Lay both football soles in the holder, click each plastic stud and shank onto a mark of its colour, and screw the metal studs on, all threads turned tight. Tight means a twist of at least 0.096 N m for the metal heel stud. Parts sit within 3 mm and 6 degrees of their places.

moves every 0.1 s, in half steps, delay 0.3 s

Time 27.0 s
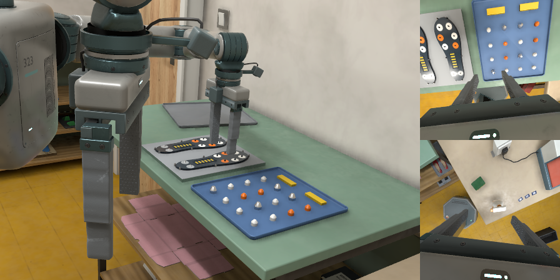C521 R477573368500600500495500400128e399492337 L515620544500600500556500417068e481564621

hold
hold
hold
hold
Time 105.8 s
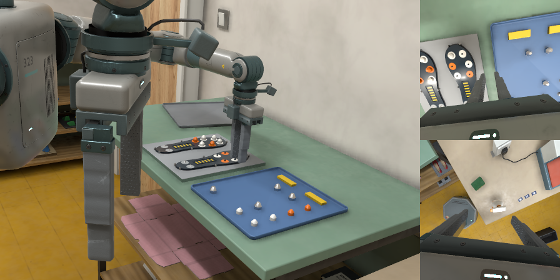C521 R478573367500600500495500400128e399492337 L529638567500600501554501416027e469570630

L495498360498502499500
L495500360
L494504361
L494518361
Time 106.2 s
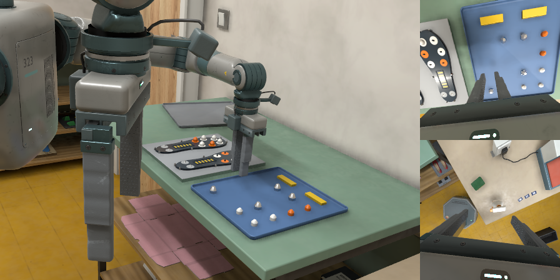C521 R478574367500600500495500400128e399492337 L528638544499600501554501416027e482573618

L494530369
L494530404
hold
hold
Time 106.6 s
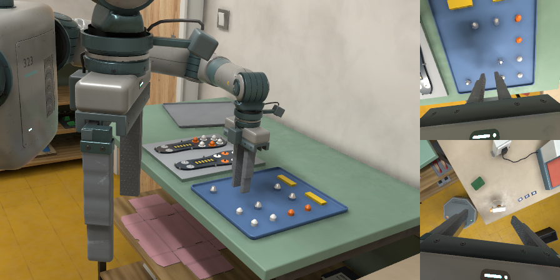C521 R478574367500600500495500400128e399492337 L528640521500600501553501415027e494576601

hold
hold
hold
hold
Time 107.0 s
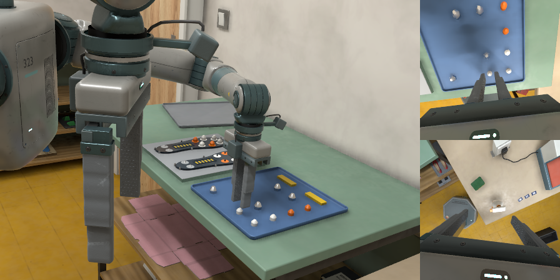C521 R478574367500600500495500400128e399492337 L528643512500600501553501415027e499579591

hold
L501498503
hold
hold
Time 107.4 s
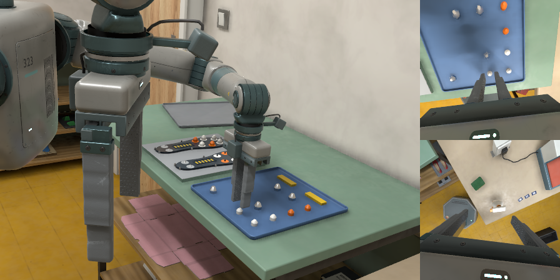C521 R478574367500600500495500400128e399492337 L528643512500600500553500415027e499579591

hold
hold
L498516503
L498530503
L498536503
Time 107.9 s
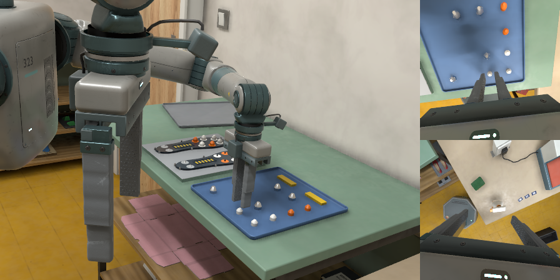C521 R478574367500600500495500400128e399492337 L528643512500600500553500415027e499579591

L501530503
L499518502
hold
hold
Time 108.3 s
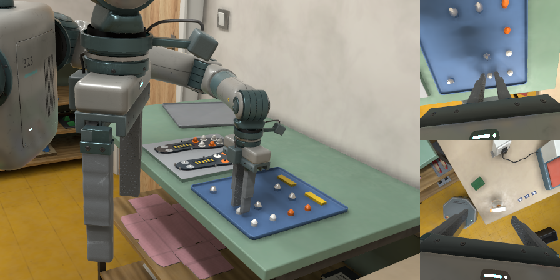C521 R478574367500600500495500400128e399492337 L528647512500600500553500415027e499581592

hold
L499498502500500500473
hold
hold
hold
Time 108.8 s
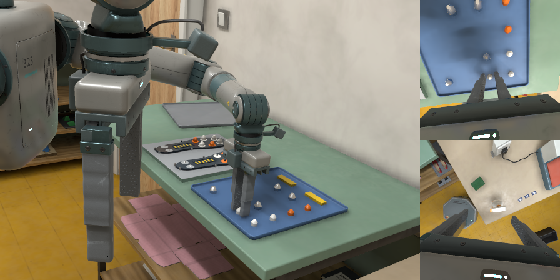C521 R478574367500600500495500400128e399492337 L528649512500600500553500415027e498582591

hold
L497494501
L497484501
L497468501
L499452525
L503440565
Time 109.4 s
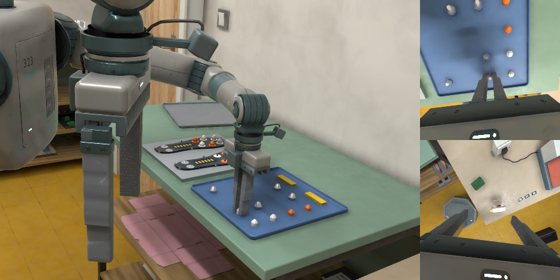C521 R478574367500600500495500400128e399492337 L528649512500600500553500415015e498582591

L506446604
L508464623
L507484630
L509494631
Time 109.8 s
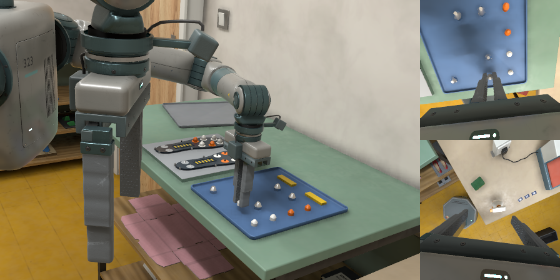C521 R478574367500600501495500400128e399492337 L528643515500600500553500415015e498579594

L507498630
L507498630
L509498631
L509498631
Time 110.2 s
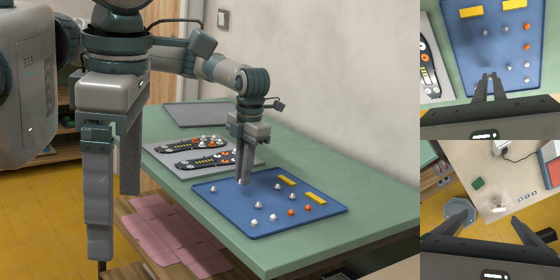C521 R478574367500600500495500400128e399492337 L530638535500600500553500415015e489575610

L510500629
L508500628e439478557
L507500630
L507498630
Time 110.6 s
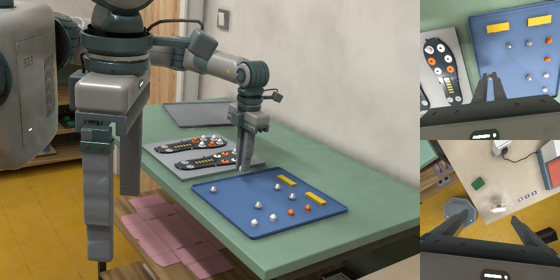C521 R478574367500600500495500400128e399492337 L532638556500600500553500415015e478572622

L509504631
L509512631
L507514606
L504510568
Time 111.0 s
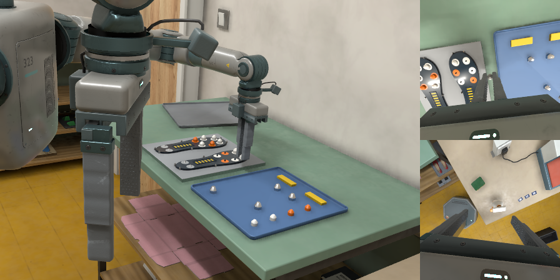C521 R478574367500600500495500400128e399492337 L533638577500600500553500415015e467569631

hold
hold
hold
hold
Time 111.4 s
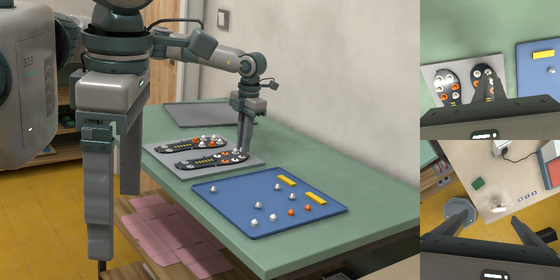C521 R478573367500600500495500400128e399492337 L534640596500600500553500415015e460568636

hold
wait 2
L497498498
hold
hold
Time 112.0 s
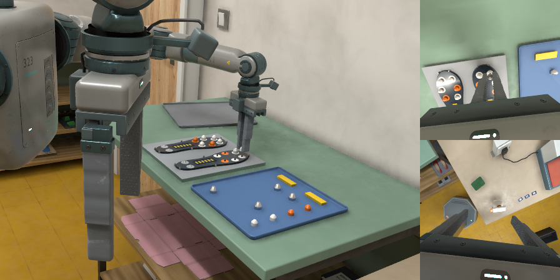C521 R478574367500600500495500400128e399492337 L535641597500600500553500415015e460568636

hold
L497508501
L497518501
L499522502
L500520500
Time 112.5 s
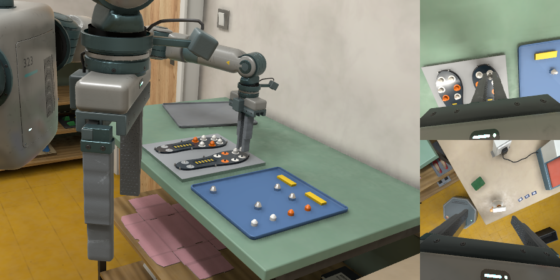C521 R478574367500600500495500400128e399492337 L534641596500600500553500415015e460568636

L500518500
L498516499
L498512499
hold
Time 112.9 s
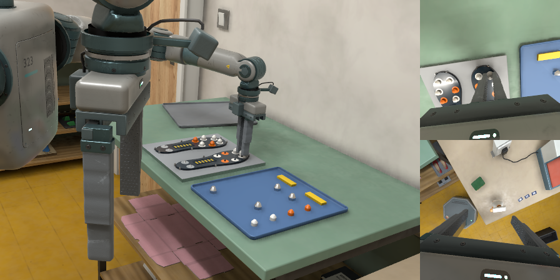C521 R478574367500600500495500400128e399492337 L534644596500600500553500415015e460569636

hold
hold
L497504501500500500510
L497504501500500500506
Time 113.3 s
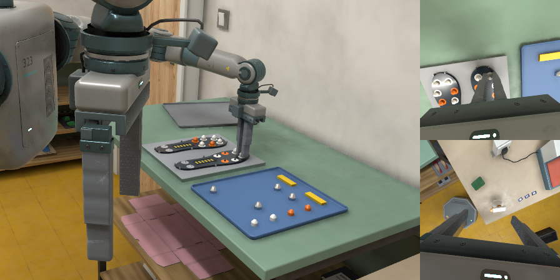C521 R477574367500600500495500400128e399492337 L535646597500600500553500415015e460570636

hold
hold
L497494498
L497480498
L497464498
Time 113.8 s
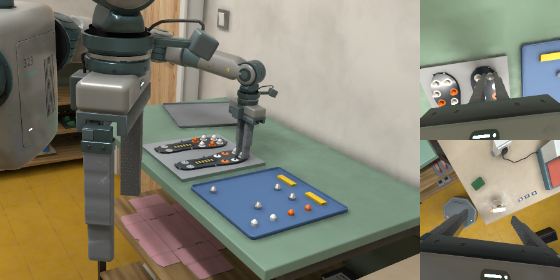C521 R478574367500600500495500400128e399492337 L535647597500600501553501415021e460570636

L498464499
L497476501500500500479
hold
hold
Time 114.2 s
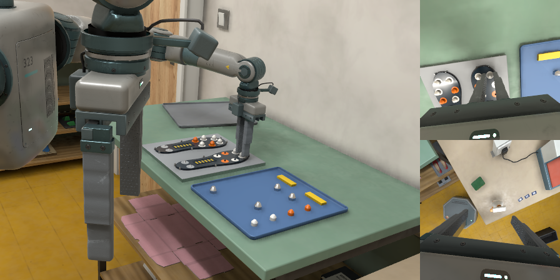C521 R478574367500600500495500400128e399492337 L534643596500600500553500415021e460569636

L498502499
L498508499
L498516499
L498524499
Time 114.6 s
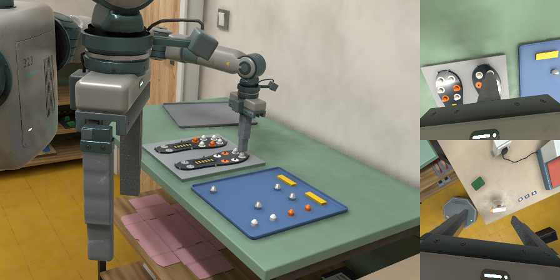C521 R478574367500600500495500400128e399492337 L534641596500600500553500415000e459568636

L498528499
L497538501
L497540501
L497536501
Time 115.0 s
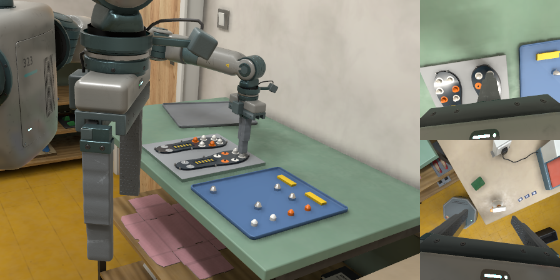C521 R477573367500600500495500400128e399492337 L534643596500600500553500415000e460569636

L497522501
L497508501
L497506501
L497504501
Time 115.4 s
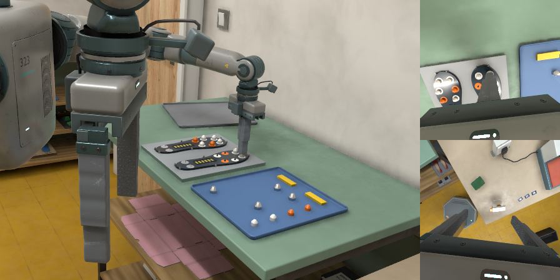C521 R477574366500600501495501400128e399492337 L534643596501600501553500415000e460569636

hold
hold
hold
hold
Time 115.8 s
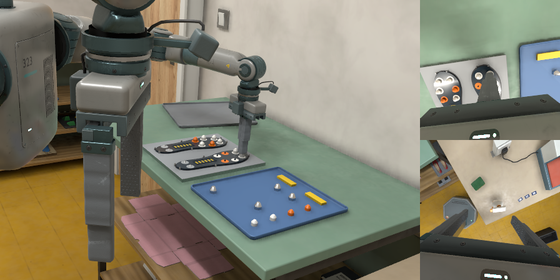C521 R478574367500600500495500400128e399492337 L534643596500600501553501415000e460569636

L497494501
L501482494
L517470464
L536464428e560496461
L548472400e578498446
L555486388500500500527
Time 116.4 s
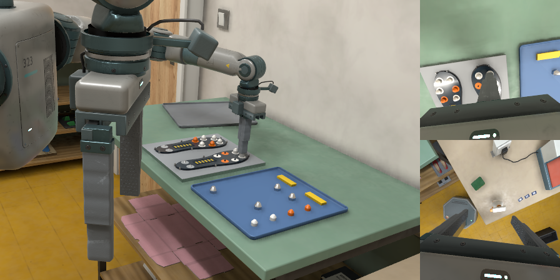C521 R478574367500600500495500400128e399492337 L534643596500600501553501415000e460569636

L556494387
L556498387
L556498387
L556498387
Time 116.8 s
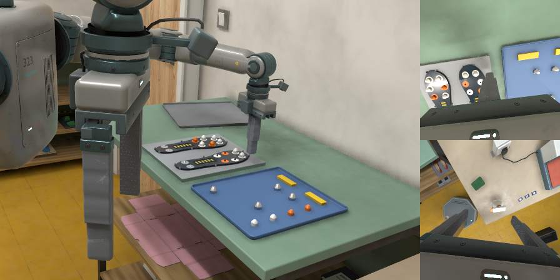C521 R478573367500600500495500400128e399492337 L541638583500600500553500415000e470569629

L556498387
L556498387
L556498387
L556498387
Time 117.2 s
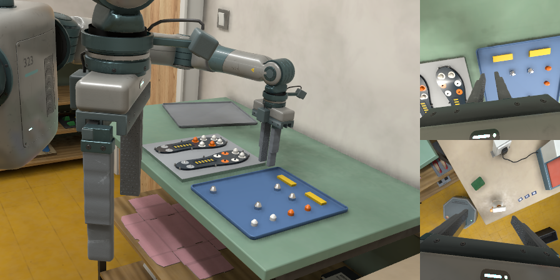C521 R478574367500600500495500400128e399492337 L551638564499600500553501415027e484571616

L556500387
L556506387
L555520388
L552530393
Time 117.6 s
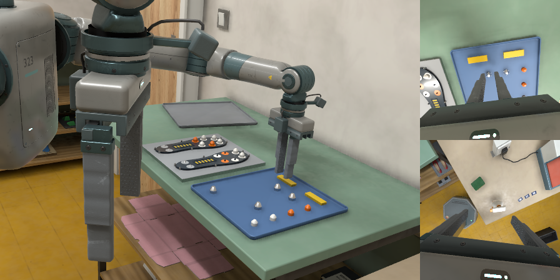C521 R478574367500600500495500400128e399492337 L560638546499600500553501415027e496572601

L536526424
L519516460
hold
hold
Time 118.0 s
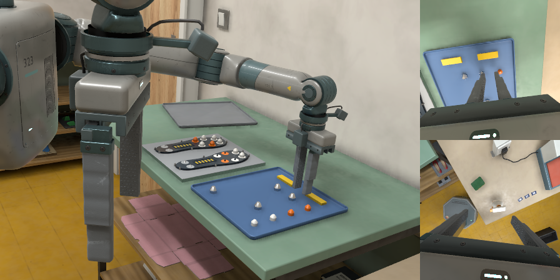C521 R478574367500600500495500400128e399492337 L570641527499600500553501415027e505573582

hold
hold
hold
L500514500
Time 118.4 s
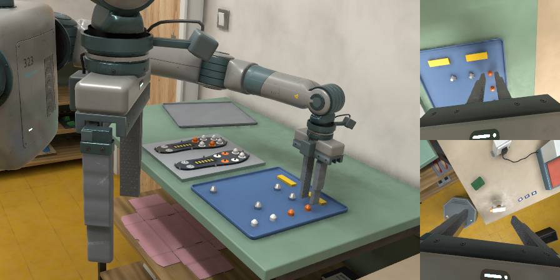C521 R478574367500600500495500400128e398492337 L573643522500600501553501415027e507574576

L502528501
L502534501
L500530500
hold
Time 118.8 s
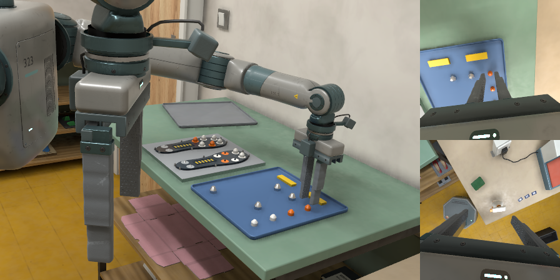C521 R478574367500600500495500400128e398492337 L573643522500600500553500415027e507574576

L497508501
hold
L498500503500500500473
hold
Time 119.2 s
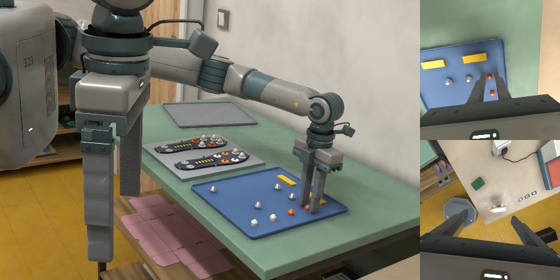C521 R478574367500600500495500400128e398492337 L573649522500600500553500415027e507576575

hold
L497498501
hold
L497494501
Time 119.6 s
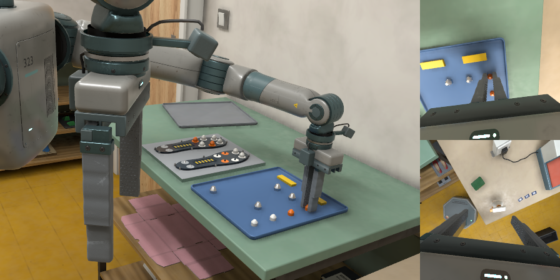C521 R478574367500600500495500400128e398492337 L573649522500600500553500415015e507577575

L499490502
L499474502
L495460509
L476444537
L454440570
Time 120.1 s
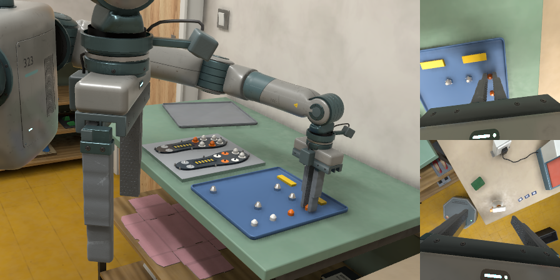C521 R478574367500600500495500400128e398492337 L573649522500600500553501415015e507576574

L436454597
L429474609
L426490609
L426498609
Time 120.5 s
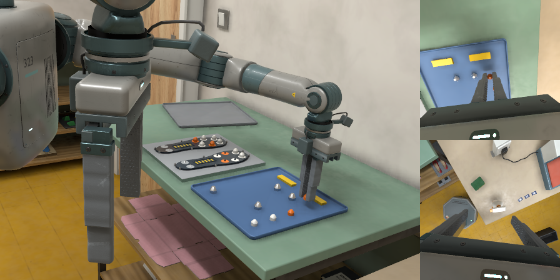C521 R478574366500600501495501400128e398492337 L571641526500600501553501415015e505573581

L427500608
L428500610
L428498610
L428498610
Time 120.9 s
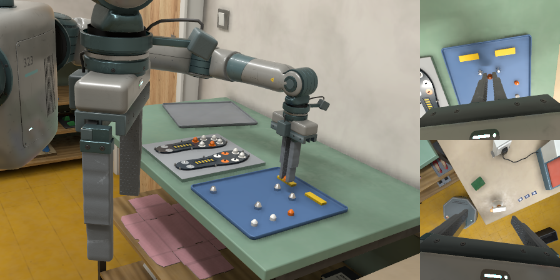C521 R477574367500600500495500400128e398492337 L559638543501600500553500415015e496572600

L427498608
L427498608
L430498607
L430498607
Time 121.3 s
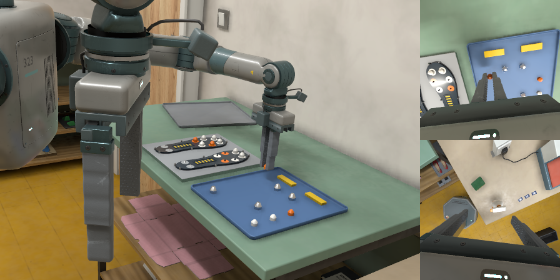C521 R478574367500600500495500400128e399492337 L547638561500600500553500415015e483571617

L427500608
L427502608
L429508609
L433514602
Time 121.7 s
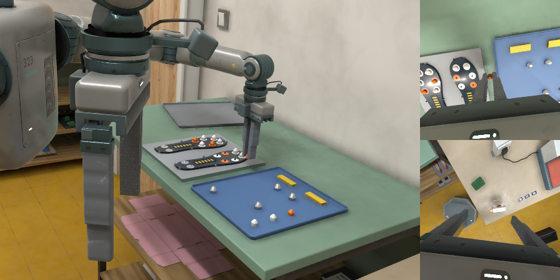C521 R478574367500600500495500400128e399492337 L536638579500600500553500415015e468569630

L450512573
L472506539
hold
hold
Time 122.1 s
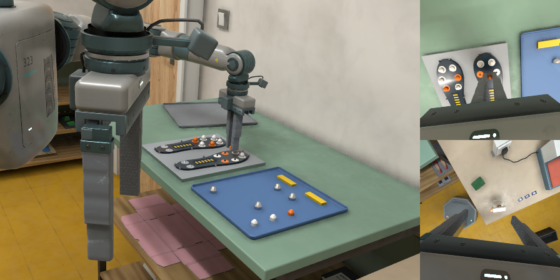C521 R477573367500600500495500400128e399492337 L524639596500600500553500415015e452566641

hold
hold
L497508501
L499518502
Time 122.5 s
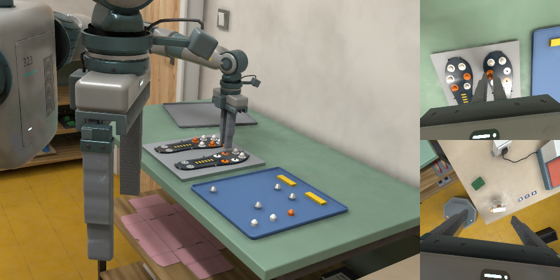C521 R478574367500600500495500400128e399492337 L521641601500600500553500415015e448566643

L500524500
L500522500
L498520499
L497516501
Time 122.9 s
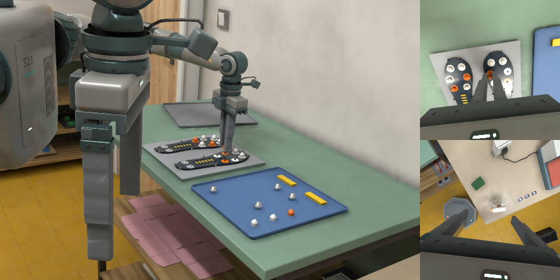C521 R477573367500600500495500400128e399492337 L521642601500600500553500415015e448566643

L498512499
hold
L498504499
hold
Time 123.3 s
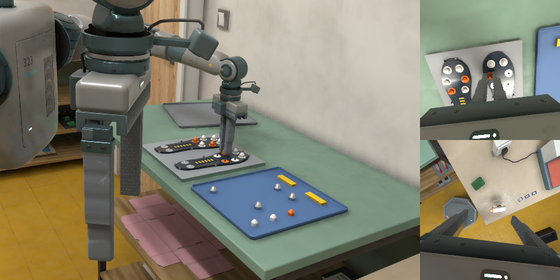C521 R478574367500600500495500400128e399492337 L521646601500600500553500415015e448567642

hold
L498504499500500500510
L498504499500500500506
hold
hold
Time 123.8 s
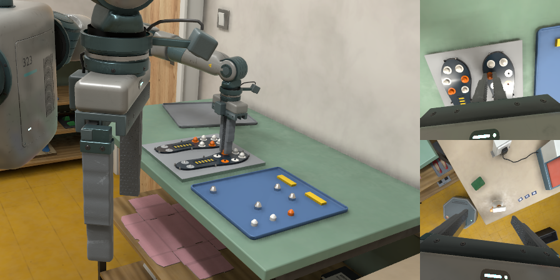C521 R478574367500600500495500400128e399492337 L521646601500600501553501415015e448567642

L497488501
L497470501
L497464501
L498470499
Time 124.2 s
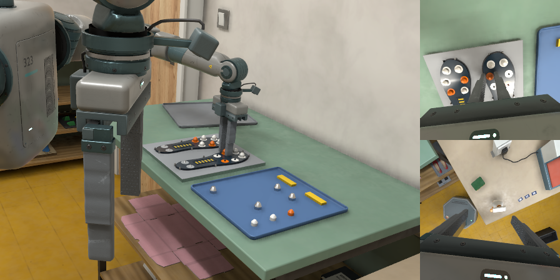C521 R478574367500600500495500400128e399492337 L521646601499600501553501415021e448568642

L498484499500500500479
hold
L498500499
L497504501
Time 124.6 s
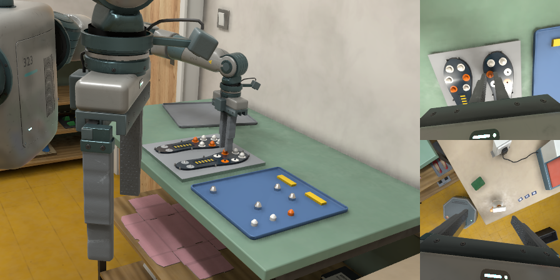C521 R478573367500600500495500400128e399492337 L521642601500600500553501415021e448566643

L497512501
L497520501
L498526499
L498534499
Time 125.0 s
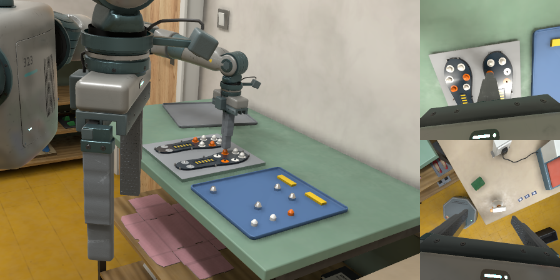C521 R478574367500600500495500400128e399492337 L521642601500600500553501415000e448566643

L497540501
hold
L497530501
L497514501
